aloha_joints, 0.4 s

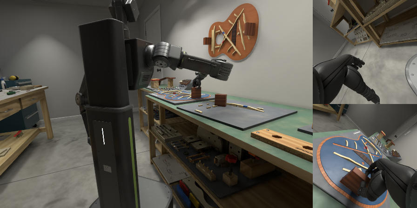R joints 54 61 -51 94 88 -61 -23, 553 -279 870, 2 2 -100, 69 73 3, 6, tips 15 26 90, 16 50 92, 6 37 53, -8 35 47, -18 35 43. L joints 8 43 -112 78 135 69 -31, 128 289 436, 6 5 -100, -98 -21 -7, 81, tips 13 10 103, 18 -89 104, 3 -90 105, -11 -90 102, -24 -88 86. Torso joints 641. Base. Camera -663 -513 1035, 88 42 -22, 42 -91 -5
[0.133, 0.753, -1.955, 1.361, 2.352, 1.197, -0.542, 1.00, 0.013, 0.010, 0.103, 0.018, -0.089, 0.104, 0.003, -0.090, 0.105, -0.011, -0.090, 0.102, -0.024, -0.088, 0.086, 0.947, 1.058, -0.898, 1.642, 1.532, -1.066, -0.399, 0.07, 0.015, 0.026, 0.090, 0.016, 0.050, 0.092, 0.006, 0.037, 0.053, -0.008, 0.035, 0.047, -0.018, 0.035, 0.043, 0.641, 0.000, 0.000, 0.000]

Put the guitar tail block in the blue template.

[0.133, 0.754, -1.955, 1.362, 2.353, 1.196, -0.543, 1.00, 0.013, 0.010, 0.103, 0.018, -0.089, 0.104, 0.003, -0.090, 0.105, -0.011, -0.090, 0.102, -0.024, -0.088, 0.086, 0.941, 1.057, -0.899, 1.638, 1.531, -1.060, -0.403, 0.09, 0.015, 0.024, 0.090, 0.015, 0.052, 0.091, 0.006, 0.038, 0.053, -0.008, 0.036, 0.047, -0.018, 0.034, 0.044, 0.641, 0.000, 0.000, 0.000]
